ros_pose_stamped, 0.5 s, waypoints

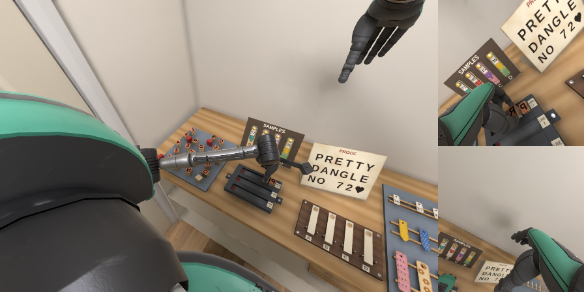R 553 52 1225, 0 0 -100, 100 0 0, 96, tips 15 -12 123, 21 106 124, 4 106 125, -13 107 122, -28 104 102. L 449 120 853, -16 -1 -99, -98 -11 16, 9, tips 15 -31 124, 16 -65 125, 6 -45 63, -10 -42 56, -22 -41 51. Base. Head 37 46. Camera 83 49 1390, 52 42 -74, 60 -80 -3
right_pose: {position: {x: 0.5526, y: 0.0517, z: 1.2246}, orientation: {x: -0.707, y: -0.708, z: 0.000, w: 0.001}}
right_gripper: {position: 0.0960}
right_thumb: {thumb_x: 0.0150, thumb_y: -0.0120, thumb_z: 0.1231}
right_index: {index_x: 0.0211, index_y: 0.1056, index_z: 0.1242}
right_middle: {middle_x: 0.0040, middle_y: 0.1063, middle_z: 0.1253}
right_ring: {ring_x: -0.0125, ring_y: 0.1067, ring_z: 0.1216}
right_little: {little_x: -0.0281, little_y: 0.1044, little_z: 0.1022}
left_pose: {position: {x: 0.4490, y: 0.1205, z: 0.8528}, orientation: {x: 0.743, y: -0.665, z: -0.055, w: 0.059}}
left_gripper: {position: 0.0087}
left_thumb: {thumb_x: 0.0153, thumb_y: -0.0310, thumb_z: 0.1240}
left_index: {index_x: 0.0156, index_y: -0.0647, index_z: 0.1250}
left_middle: {middle_x: 0.0062, middle_y: -0.0446, middle_z: 0.0626}
left_ring: {ring_x: -0.0100, ring_y: -0.0419, ring_z: 0.0562}
left_little: {little_x: -0.0216, little_y: -0.0413, little_z: 0.0511}
base: {forward: 0.0000, left: 0.0000, turn_left: 0.000}
head: {pan: 0.649, tilt: 0.801}

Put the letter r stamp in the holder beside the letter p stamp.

right_pose: {position: {x: 0.5527, y: 0.0519, z: 1.2245}, orientation: {x: -0.707, y: -0.708, z: 0.000, w: 0.001}}
left_pose: {position: {x: 0.4492, y: 0.1165, z: 0.8433}, orientation: {x: 0.743, y: -0.668, z: -0.029, w: 0.027}}
left_gripper: {position: 0.0000}
left_thumb: {thumb_x: 0.0169, thumb_y: -0.0435, thumb_z: 0.1205}
left_index: {index_x: 0.0175, index_y: -0.0510, index_z: 0.1210}
left_middle: {middle_x: 0.0063, middle_y: -0.0447, middle_z: 0.0625}
left_ring: {ring_x: -0.0105, ring_y: -0.0415, ring_z: 0.0567}
left_little: {little_x: -0.0211, little_y: -0.0409, little_z: 0.0514}
base: {forward: -0.0001, left: 0.0000, turn_left: 0.000}
